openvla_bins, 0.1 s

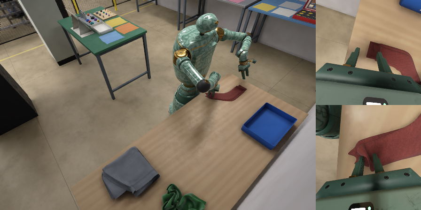R 478 -90 1584, 7 67 74, 95 18 -25, 26. L 785 -256 1568, 35 82 45, -73 54 -42, 50. Base. Camera 1975, -6 -66 -75

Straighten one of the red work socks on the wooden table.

129 128 128 128 128 128 47 128 128 128 128 128 128 116 128 128 128
